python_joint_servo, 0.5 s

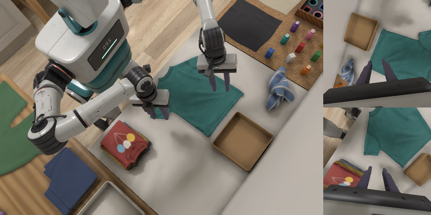R joints 126 30 -107 106 -70 83 -42, 442 -113 131, 18 -3 -98, 90 40 15, 40. L joints 107 22 -89 75 -87 89 -15, 589 99 142, 26 -7 -96, -90 -39 -22, 38. Torso joints 219. Base. Camera 692 -330 1065, -26 25 -93, 85 52 -10
right.servo_j([2.206, 0.530, -1.864, 1.858, -1.220, 1.446, -0.736])
right.gripper.move(0.040)
left.servo_j([1.866, 0.391, -1.557, 1.301, -1.510, 1.550, -0.263])
left.gripper.move(0.038)
torso.move(0.219)
base.move(0.000, 0.000, 0.000)

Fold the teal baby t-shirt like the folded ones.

right.servo_j([2.168, 0.561, -1.832, 1.987, -1.280, 1.435, -0.980])
left.servo_j([1.839, 0.239, -1.583, 1.181, -1.540, 1.521, 0.093])
